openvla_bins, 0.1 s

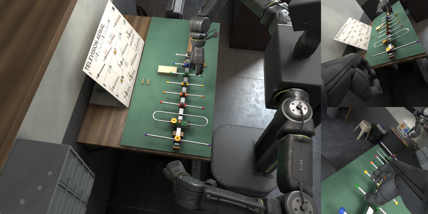R 177 -177 1269, 2 51 86, -5 86 -50, 33, tips 12 17 105, 20 61 105, 5 62 105, -8 34 56, -18 33 50. L 60 236 939, 3 50 87, 36 80 -47, 3, tips 15 -28 91, 15 -51 92, 5 -37 62, -9 -34 56, -18 -33 50. Base. Camera 1122, -2 -50 -87

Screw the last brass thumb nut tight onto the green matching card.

135 117 136 126 125 122 104 128 128 128 128 128 128 128 128 128 128 128 128 128 128 128 128 128 128 128 128 128 10 128 128 128 128 128 128 128 128 128 128 128 128 128 128 128 128 128 128
